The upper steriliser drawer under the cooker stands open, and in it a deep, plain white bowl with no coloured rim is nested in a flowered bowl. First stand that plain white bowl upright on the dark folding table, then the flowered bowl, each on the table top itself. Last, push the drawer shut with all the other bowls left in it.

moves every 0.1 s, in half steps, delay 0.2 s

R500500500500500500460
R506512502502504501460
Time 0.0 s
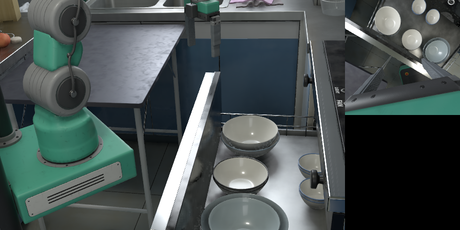C529 R513629578500600500555500416110e449539514

R515528506504508501460
R529552508509514501500
R538568512510518503500
R546582515513522502460
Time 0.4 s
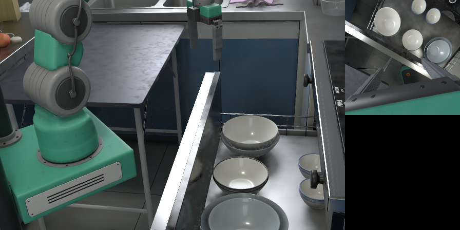C529 R517636579499600504548504413100e452541515

R550590519516524502460
R552594517518526503460
R554592517518526503460
R553594519516526502460
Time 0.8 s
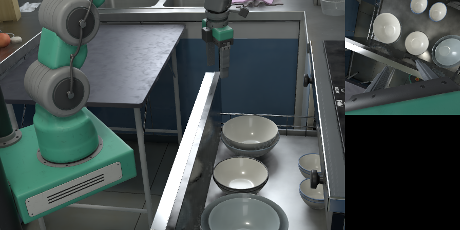C529 R527655583498599514532514406064e462548519

R553594519516526502460
R554592517516526502465
R554592517516526502500
R553592519516526502500
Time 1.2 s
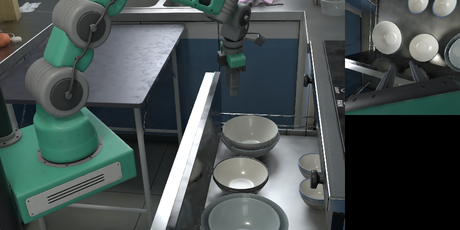C529 R537672586498597523516523404033e474559522

R553592519516526502500
R549594518516524502500
R543596519514522501500
R533594519511516498500
